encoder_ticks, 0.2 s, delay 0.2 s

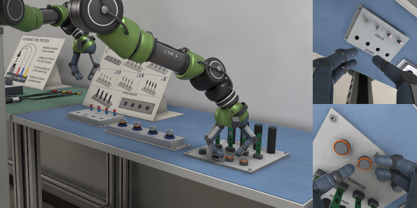R joints 20 -2 71 -27 -35 -138, 443 -382 21, 0 0 -100, -72 70 1, 32, tips 0 -25 130, 12 24 131, -12 24 131. L joints 21 3 91 40 -90 96, 486 300 167, -1 0 -100, 43 -90 -1, 26, tips 0 22 145, 12 -21 147, -12 -21 147. Torso joints 836. Base. Camera -533 -1002 388, 72 66 -20, 68 -73 2
2275,2024,2859,1739,1648,478,32,0,-25,130,12,24,131,-12,24,131,2284,2082,3084,2499,1021,3142,26,0,22,145,12,-21,147,-12,-21,147,836,0,0,2048

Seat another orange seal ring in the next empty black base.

2275,2025,2856,1739,1651,478,22,0,-20,130,12,19,131,-12,19,131,2285,2081,3084,2499,1021,3142,26,0,22,145,12,-21,147,-12,-21,147,836,0,0,2048
